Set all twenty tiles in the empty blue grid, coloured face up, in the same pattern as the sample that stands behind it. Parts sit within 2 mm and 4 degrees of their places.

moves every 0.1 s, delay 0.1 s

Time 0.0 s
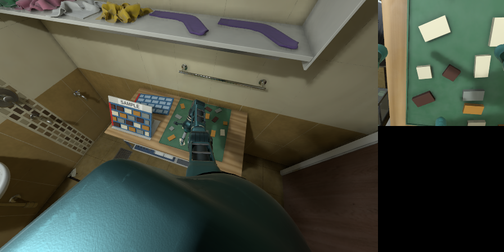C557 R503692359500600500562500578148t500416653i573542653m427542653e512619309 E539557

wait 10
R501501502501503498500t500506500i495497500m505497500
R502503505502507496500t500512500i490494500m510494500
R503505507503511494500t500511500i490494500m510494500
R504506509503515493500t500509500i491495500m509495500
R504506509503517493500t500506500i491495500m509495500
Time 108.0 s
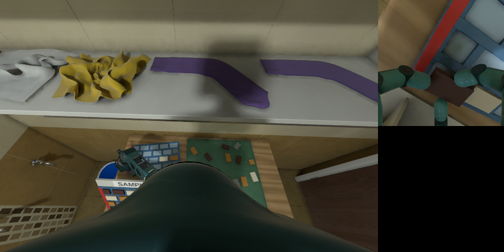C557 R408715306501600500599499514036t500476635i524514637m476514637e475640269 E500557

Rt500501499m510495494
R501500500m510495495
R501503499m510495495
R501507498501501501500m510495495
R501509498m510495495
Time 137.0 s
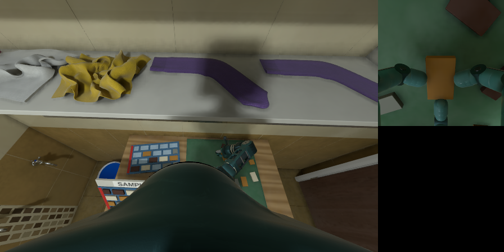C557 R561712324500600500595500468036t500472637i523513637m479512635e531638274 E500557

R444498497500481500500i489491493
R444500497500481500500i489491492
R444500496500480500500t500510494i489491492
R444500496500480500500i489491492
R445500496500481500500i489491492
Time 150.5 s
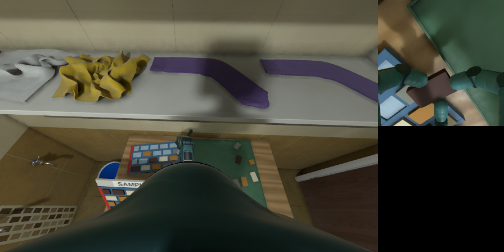C557 R490711338505600498545497411034t500472636i518511635m476514636e501647258 E500557

R451506497500491500500m510491493
R459506498499493500500m510491493
R470504498499495501500t500509495m510491493
R481503498500497501500m510491493
R492502500m510491493
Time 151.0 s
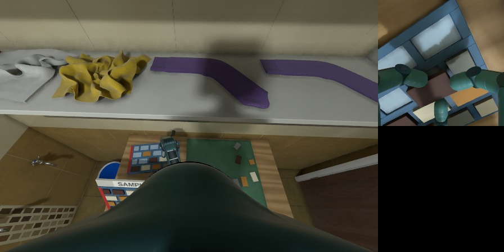C557 R467714337506600498557495418034t500472636i518511634m476514636e496646262 E500557

R498501500m510490492
Rm510490492
Rm510490492
Rm510490492
R502501499500499501500m511490492
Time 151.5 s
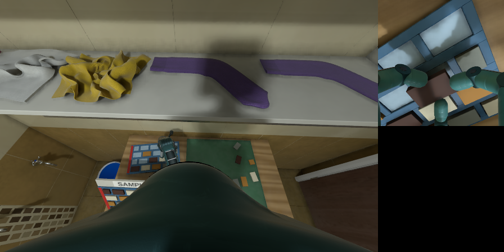C557 R464715337505600498558496419034t500472636i518511634m476514636e496646263 E500557

R503503498m511490492
R502506499i495497497m511490492
R501507500m511490492
R500506501m511490492
R500505500m511490492
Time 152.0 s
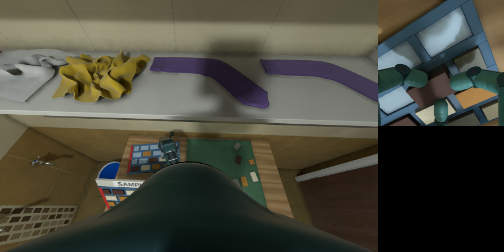C557 R465717336504600498559496419034t500472636i518511634m476514636e496646262 E500557

R500504500m511490492
R500503500m511490493
Rm511490493
Rm511490493
Ri495497498m511490492
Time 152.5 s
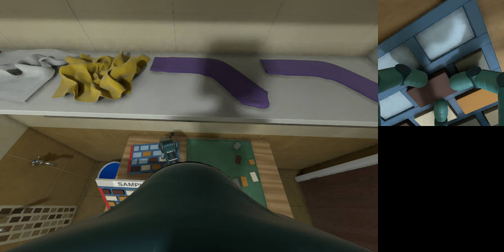C557 R465719336504600498559496419034t500472636i518511634m476514636e496646263 E500557

Rm510490492
Rt500507496i497498498m508492494
Rt500502499i499499499m503497498
Rt500499500i500500499m499500500
Rt500498500i501501500m499501500
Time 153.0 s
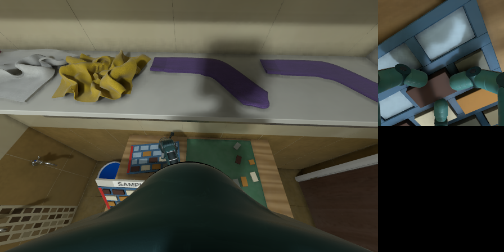C557 R465719336504600499559496419034t500472636i518510635m476514636e496646263 E500557

Rt500497500i502501500m498501500
Rt500498500i505503501
Ri505503501
Rt500501500i505503501
Ri503502501
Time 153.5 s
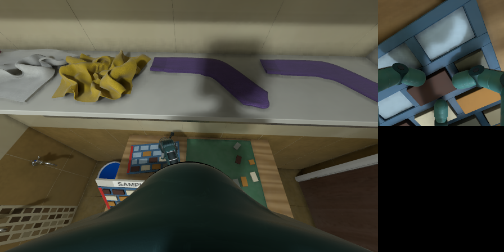C557 R465719336504600499559496419040t500470636i522513635m474515636e496646263 E500557

R500496500
R501491500t500498500i503502501m498501500
R505486499500501500500
R512483498500503500500
R525484498500506500500
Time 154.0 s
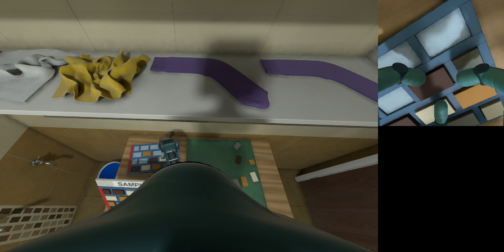C557 R466715336504600499558496419045t500469636i527515636m473516636e497646262 E500557

R536488497500509500500
R545494496500511500500
R551498494500512500500
R553500494501513500500
R553500495501513499500
